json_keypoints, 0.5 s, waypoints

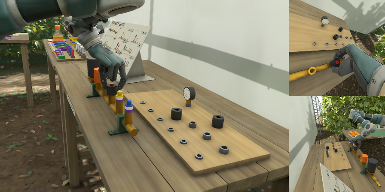R 455 -62 109, 0 0 -100, 67 -74 0, 27, tips 14 24 124, 24 65 125, 6 66 125, -10 43 56, -22 42 51. Base. Camera 143 -802 369, 48 81 -34, 87 -49 4
{"arm": {"points": [455.2, -62.2, 228.8, 439.2, -44.6, 108.9, 470.2, -79.3, 108.7], "thumb": [14.0, 24.1, 124.4], "index": [23.6, 65.0, 125.2], "middle": [6.2, 66.3, 125.1], "ring": [-10.4, 42.5, 55.7], "little": [-22.0, 42.0, 51.1]}, "base": [0.0, 0.0, 0.000]}

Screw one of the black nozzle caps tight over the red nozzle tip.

{"arm": {"points": [455.3, -63.3, 229.4, 461.0, -48.9, 109.4, 448.4, -77.9, 109.5], "thumb": [17.0, 37.1, 121.4], "index": [22.6, 59.1, 123.7], "middle": [5.5, 60.9, 123.5], "ring": [-10.6, 42.8, 55.4], "little": [-21.6, 41.9, 51.1]}, "base": [0.2, 0.0, 0.000]}
